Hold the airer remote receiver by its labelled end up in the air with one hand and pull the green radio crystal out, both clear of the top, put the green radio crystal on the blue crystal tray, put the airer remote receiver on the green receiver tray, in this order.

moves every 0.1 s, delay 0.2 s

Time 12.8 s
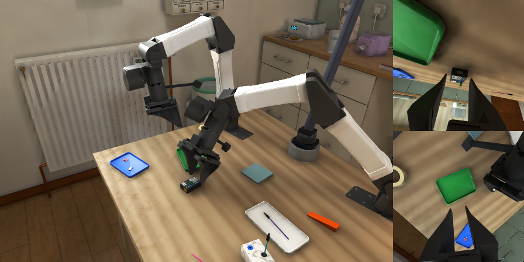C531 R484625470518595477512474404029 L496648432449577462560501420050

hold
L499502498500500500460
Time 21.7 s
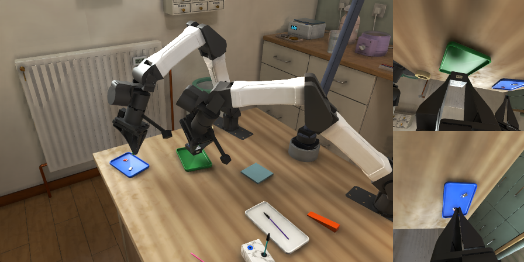C531 R447641454461591489468475409003 L495639462466576555411494454034

hold
R499509504
R499516507
R500519507
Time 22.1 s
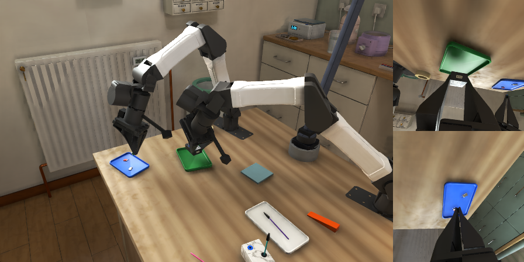C531 R447641454461591489468475409003 L495639462466576555411494454034

R500518504
R500515500
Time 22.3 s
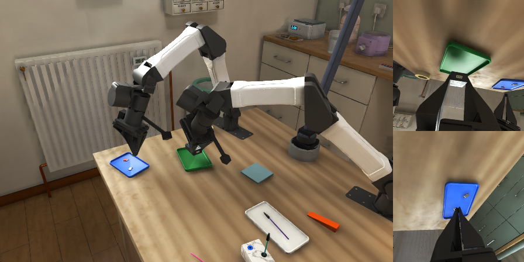C531 R446644455461591489468475409003 L495639462466576555411494454034

R500512499
hold
